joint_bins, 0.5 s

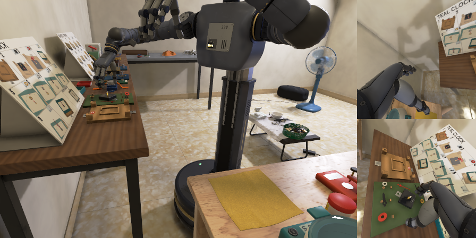R joints 45 75 -49 118 -113 57 -158, 497 -315 933, 0 0 -100, 94 34 0, 74, tips 15 2 125, 24 91 125, 6 91 125, -10 40 66, -22 39 60. L joints 86 33 -54 97 58 -103 50, 591 156 1153, 0 0 -100, -100 0 0, 96, tips 15 12 123, 21 -106 124, 4 -106 125, -13 -107 122, -28 -104 102. Torso joints 678. Base. Camera 946 544 1166, -67 -63 -40, -69 72 2

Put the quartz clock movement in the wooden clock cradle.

137 108 127 116 129 138 115 197 128 128 128 128 128 128 128 128 128 128 128 128 128 128 128 128 128 128 128 128 128 128 255 128 128 128 128 128 128 128 128 128 128 128 128 128 128 128 128 128 128 128
